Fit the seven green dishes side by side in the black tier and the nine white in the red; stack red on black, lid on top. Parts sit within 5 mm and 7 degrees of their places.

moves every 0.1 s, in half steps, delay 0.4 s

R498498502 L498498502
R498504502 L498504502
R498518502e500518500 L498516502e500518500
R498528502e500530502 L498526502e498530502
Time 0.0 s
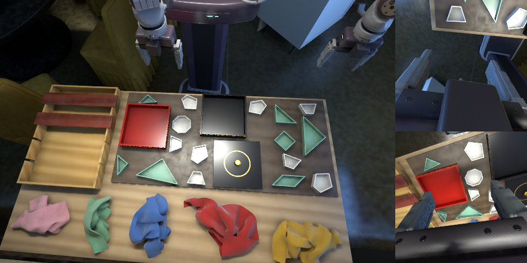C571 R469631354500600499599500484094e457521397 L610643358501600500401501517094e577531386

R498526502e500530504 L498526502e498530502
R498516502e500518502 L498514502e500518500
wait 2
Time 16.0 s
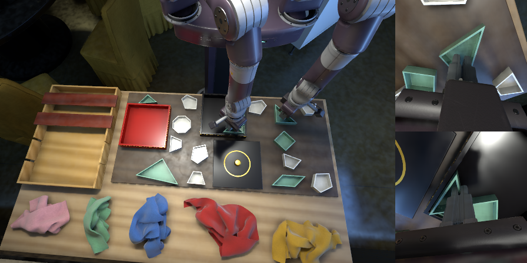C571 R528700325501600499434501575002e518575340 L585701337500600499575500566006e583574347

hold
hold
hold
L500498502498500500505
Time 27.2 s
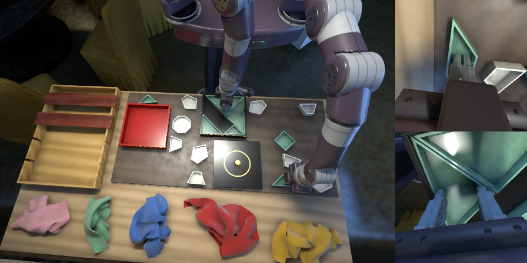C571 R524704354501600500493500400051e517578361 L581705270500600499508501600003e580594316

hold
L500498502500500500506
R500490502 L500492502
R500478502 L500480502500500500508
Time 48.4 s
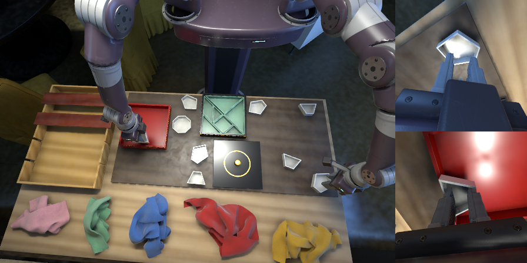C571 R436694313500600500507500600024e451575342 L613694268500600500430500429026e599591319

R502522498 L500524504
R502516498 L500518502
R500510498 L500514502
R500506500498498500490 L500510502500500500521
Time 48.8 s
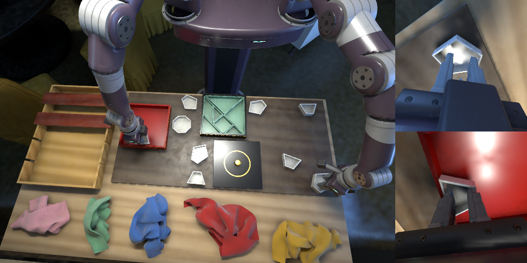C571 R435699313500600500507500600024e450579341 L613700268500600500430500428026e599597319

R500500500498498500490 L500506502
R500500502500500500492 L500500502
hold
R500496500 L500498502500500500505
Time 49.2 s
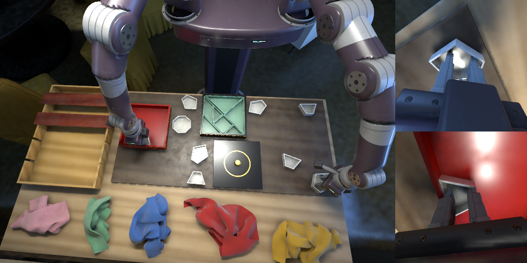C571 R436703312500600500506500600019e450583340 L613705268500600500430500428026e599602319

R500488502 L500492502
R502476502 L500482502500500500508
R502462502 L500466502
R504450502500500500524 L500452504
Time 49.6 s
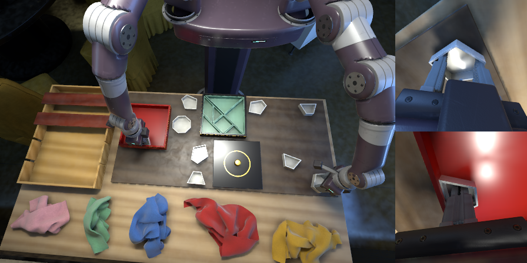C571 R436703312500600500506500600003e450583340 L613705268500600500430500428046e599603319

R520444499500506500500 L500442502
R545446490500512500500 L500442502
R575466482502518500500 L500460502
R599488475502524498500 L500482502
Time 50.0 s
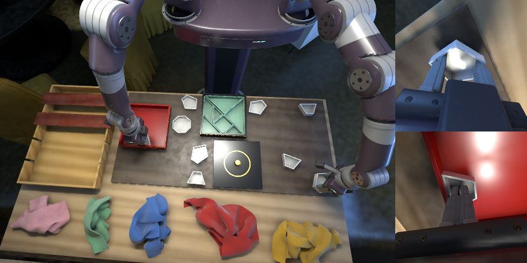C571 R436697312499600499506501600008e451579341 L613700268500600500430500428047e599599319

R610498472500528498500
R612500472500528498500
R612500474500528498500
R612500474500528498500
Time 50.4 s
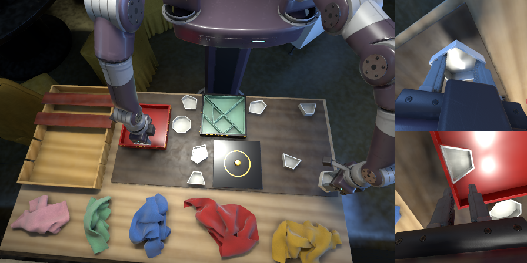C571 R448688309499600500517501599027e458569341 L613691268500600499430500428047e599589319

R610504474500528500500
R606508474498526500500
R583512478498522498500 L500498502
R555514487498514498500
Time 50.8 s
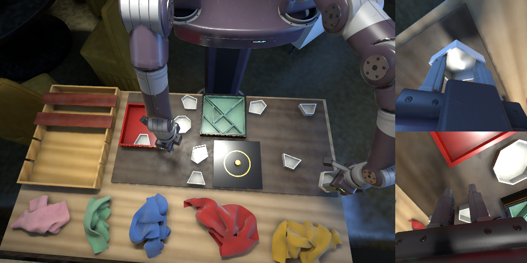C571 R472688302499600500537500593027e474569337 L613691268500600500430500428047e598588319

R526510495500506498500
R508504500500502498500
hold
R498498502
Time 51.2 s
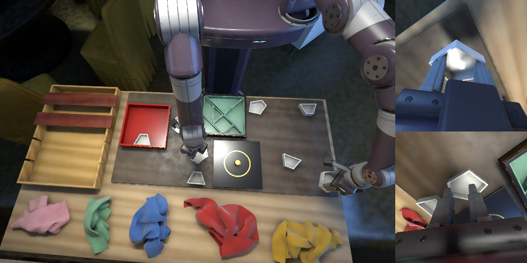C571 R493690297499600500553501585027e489573334 L613691268500600500430500428047e598588319

hold
hold
L498496504
R496498502
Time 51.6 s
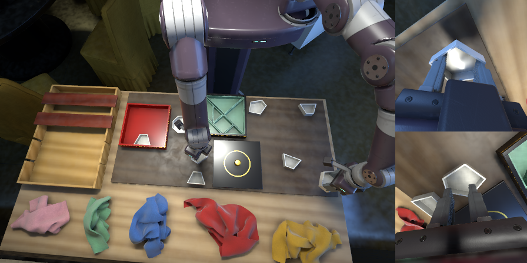C571 R495691296499600500554501584027e491575334 L613691268500600500430500428047e599588319

hold
L498496502
hold
hold
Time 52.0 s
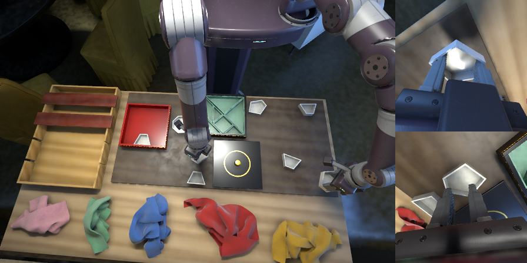C571 R495691296499600500554501584027e491575333 L613691268500600500430500428047e599588319

hold
hold
hold
hold
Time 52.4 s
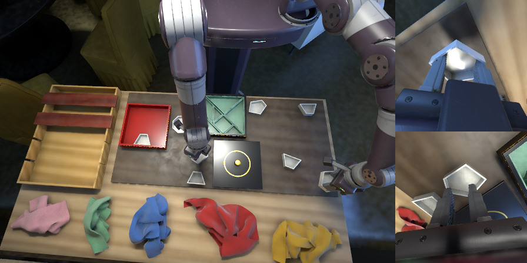C571 R495691296499600500554501584027e490575333 L613691268500600500430500428047e599588319

hold
hold
hold
hold
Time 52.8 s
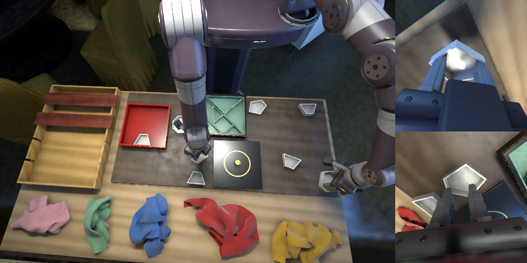C571 R495691296499600500554501584027e490575333 L613691268500600500430500428047e599588319

hold
hold
R500522502
R500546504
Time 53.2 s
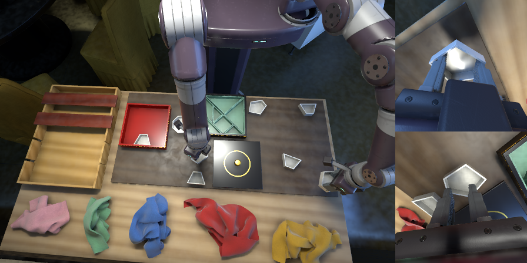C571 R495691296499600500554501584027e490575333 L613691268500600500430500428047e599588319

R500556504
R500552502
R498538502
R498522502498500498521
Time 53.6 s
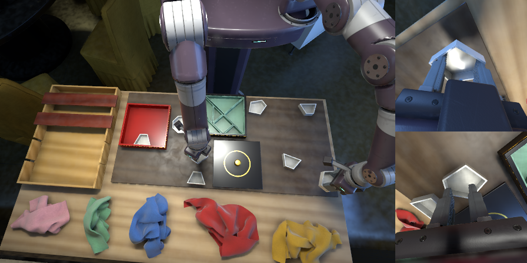C571 R495696296499600500554500584027e491579332 L613691268500600500430500428047e599588319

R500510502
R500502502
hold
R498498500500500500506
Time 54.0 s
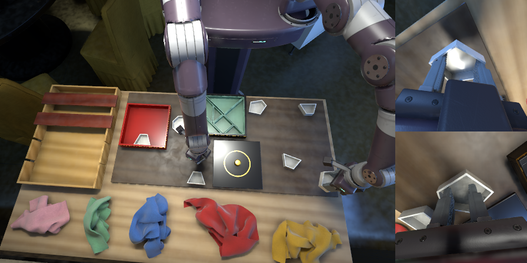C571 R495704296500600500554500584027e491586331 L613691268500600500430500428047e598588319

R498492502
R498484502500500500508
R500470502
R500458502
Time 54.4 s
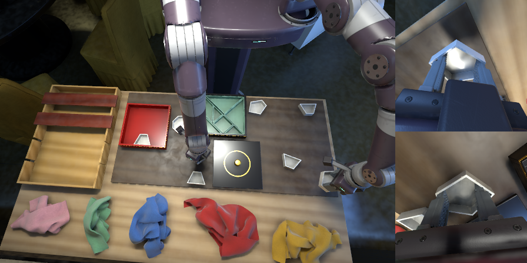C571 R495705296500600500554500584046e491587331 L613691268500600500430500428047e598588319

R498454502
R498456502
R498462502
R500470502
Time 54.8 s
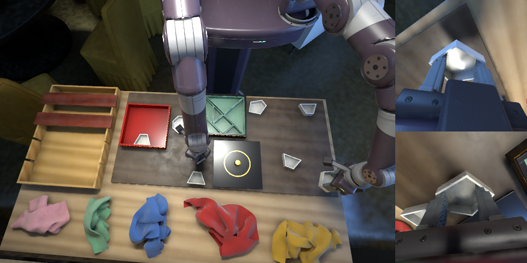C571 R495701296500600499554501584048e491584331 L613691268500600500430500428047e599588319

R500482502
hold
hold
R498498502
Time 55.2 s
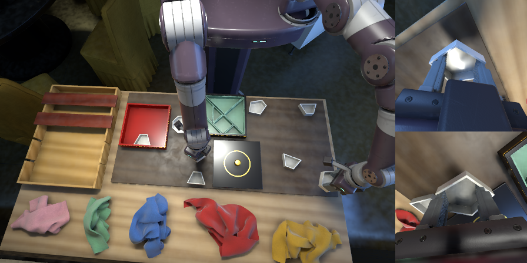C571 R495692296500600499554501584048e490576333 L613691268500600500430500428047e599588319

hold
hold
hold
hold
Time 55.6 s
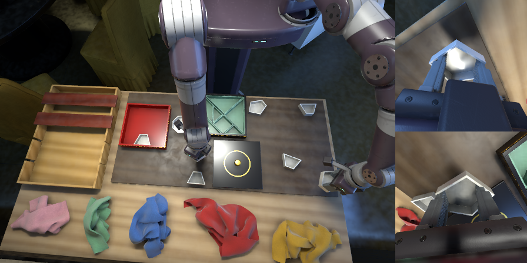C571 R495691296500600500554500584048e490575333 L613691268500600500430500428047e599588319

hold
hold
hold
hold
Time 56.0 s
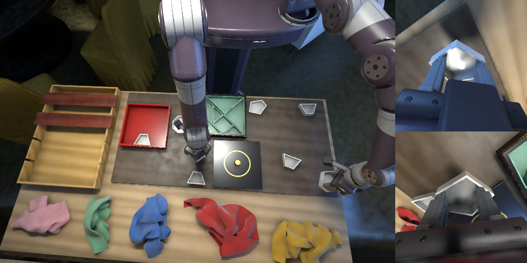C571 R495691296500600500554500584048e490575333 L613691268500600500430500428047e599588319

hold
hold
hold
hold
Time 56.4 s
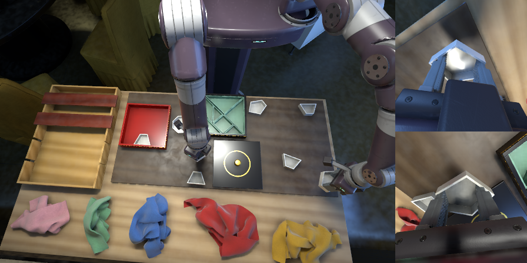C571 R495691296500600500554500584048e490575333 L613691268500600500430500428047e599588319

B500498500
B500497500
B500495500
B500494500
